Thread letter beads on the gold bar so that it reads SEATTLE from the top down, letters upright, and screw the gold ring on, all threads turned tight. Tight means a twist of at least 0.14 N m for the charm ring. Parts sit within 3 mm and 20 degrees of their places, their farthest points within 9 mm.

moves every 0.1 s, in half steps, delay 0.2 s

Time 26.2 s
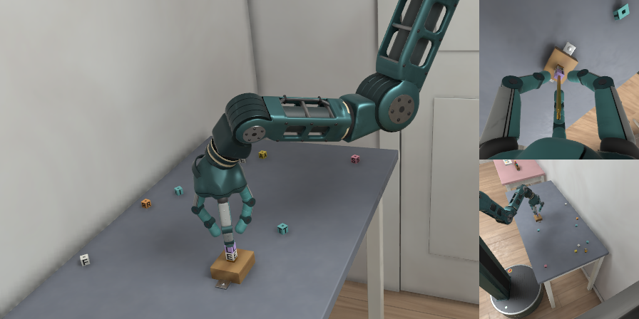C526 R478633460499600500591501459033t500475652i522512652m478512652e555592477

R509412510501514498500
R522438526501516498500
R539474546501518498500
R559508567499520497500
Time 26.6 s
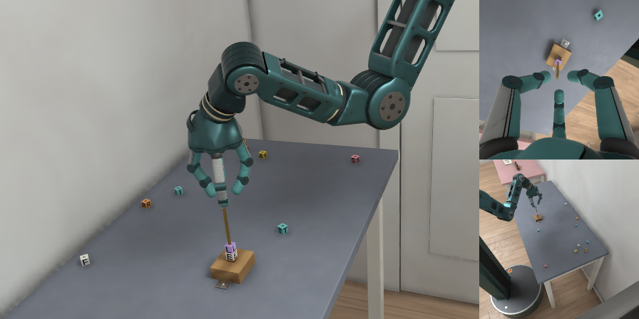C526 R480617463499600500587501451033t500475652i522512652m478512652e551590476

R570534581500522500500
R573552586500524500500
R568570578501526498500
R558590565501526498500
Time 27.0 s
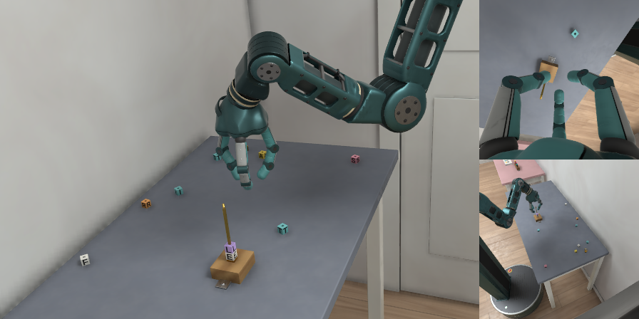C526 R495623479500600500578500437033t500475652i522512652m478512652e564597484

R540600545502522501500
R521602524502518501500
R507586509500514500500
R502560501
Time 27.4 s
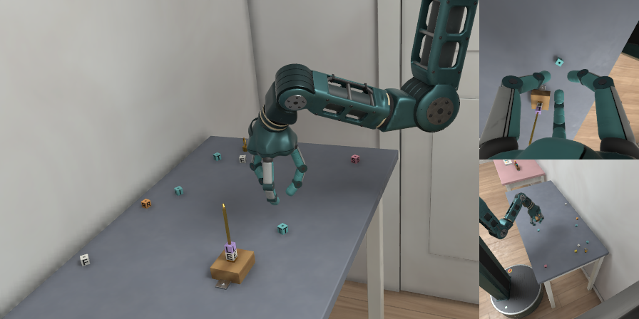C526 R504646489500600500565500424033t500475652i522512652m478512652e578600489

R500534500
hold
R500502500
hold
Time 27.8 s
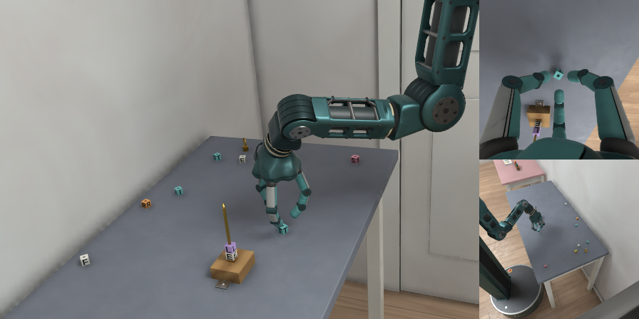C526 R504652489500600500564500423033t500475652i522512652m478512652e580600490

hold
R498512499t500504500i496498500m504497500
R498524499
R501526498t500504500i496497500
R501522498t500504500i496497500m505497500
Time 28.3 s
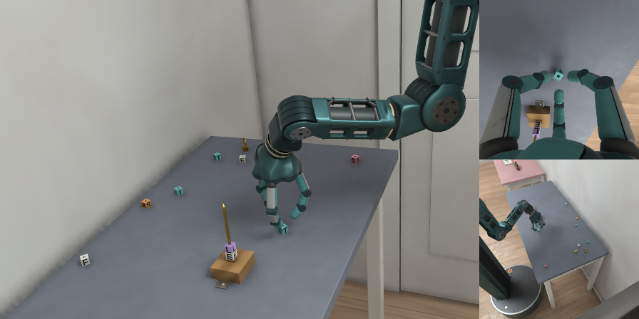C526 R504654489500600500564500423030t500477652i520512653m480512653e580600490

R500518500t500504500i496497500
R500514500t500504500i496497500m505497500
Rt500504500i495497500m505497500
R500502500t500500501i499499499m501499499
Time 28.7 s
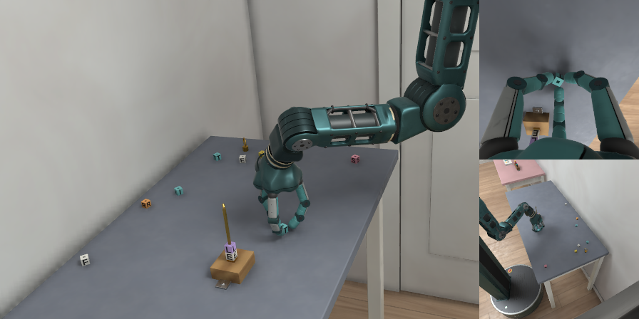C526 R504659489500600500564500423018t500482652i515509653m485509653e580600490

Rt500502499i495497497m505497497
Rt500504498i493496496m507496496
Rm506496497
Rt500504498
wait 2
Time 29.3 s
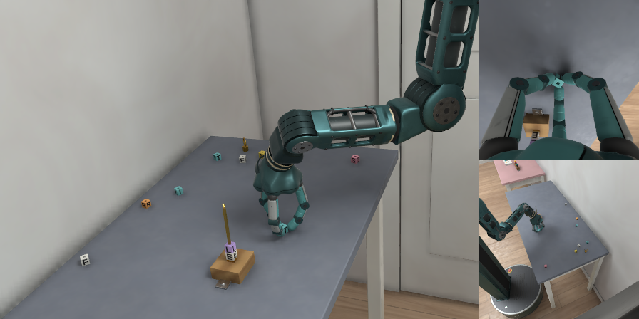C526 R504659489500600500564500423016t500483652i514508652m486508652e580600490

hold
R500482500500498500500
R500456500500496500500
R500426500500490500500
R498402499500482500500
R492384492500478500500
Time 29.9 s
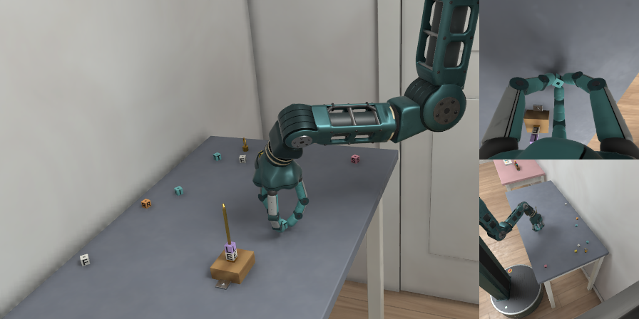C526 R504653489500600500566500425016t500483652i514508652m486508652e580600490

R485378483501476498500
R472386467501474498500
R458402450501474498500
R440430430501476498500
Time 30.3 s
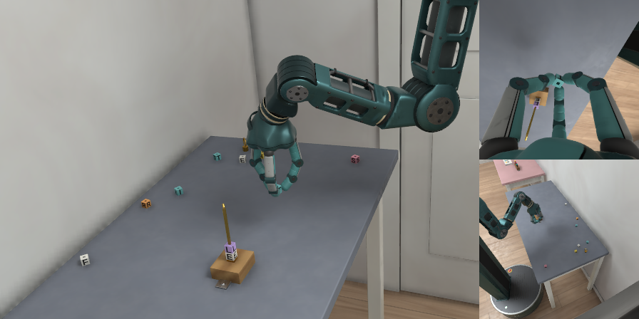C526 R501625485500600500579500438016t500483652i514508652m486508652e571599487

R428456416500476500500
R427482414500478500500
R434498423500480500500
R452504443497488501500
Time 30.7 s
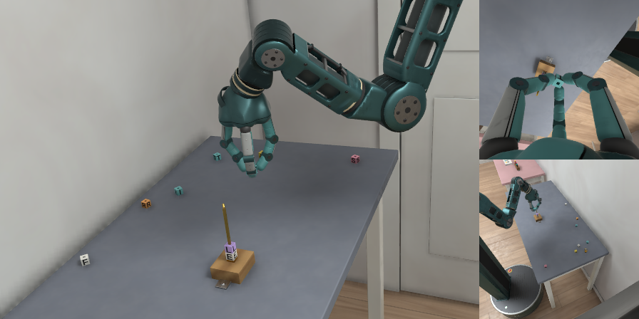C526 R488614471500600501588500452016t500483652i514508652m486508652e554592479

R470506464497496501500
R485506483
R495502496
hold
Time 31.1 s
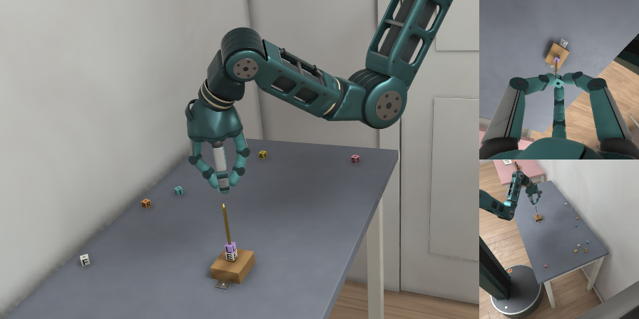C526 R479615460501600500591499458016t500483652i514508652m486508652e549588475

hold
hold
R500510500
R500520500500498500500
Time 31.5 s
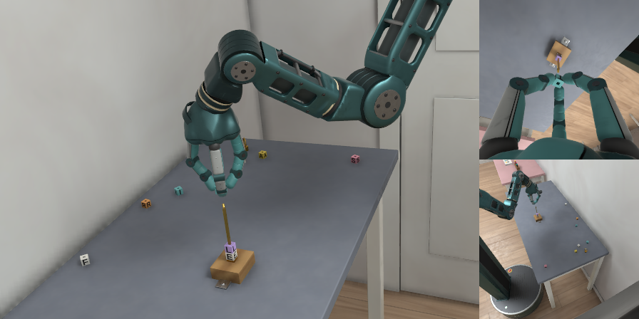C526 R479615460500600500591500458016t500483652i514508652m486508652e549589475

R502524501
R499520502
R500518500
R500520500
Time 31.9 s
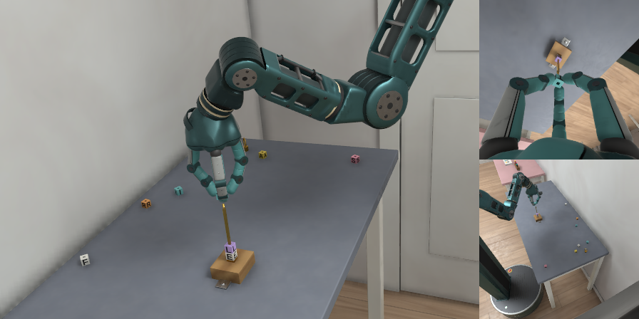C526 R479619460500600500591500459016t500483652i514508652m486508652e550590476

R500520500
R500520500
R500528500
R502538501
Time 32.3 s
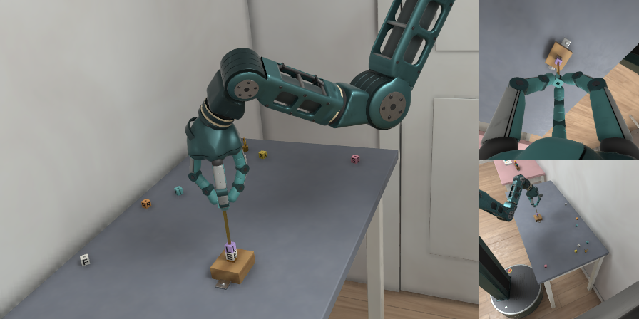C526 R479623460500600500591500459016t500483652i514508652m486508652e552590476

R500550500
R500560500
R500558500
R500550500
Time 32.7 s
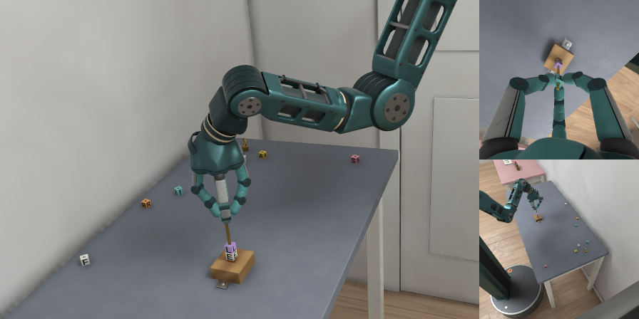C526 R479635460501600500591500459016t500483652i514508652m486508652e554592477

R502538501
R502524501
R500510500
hold
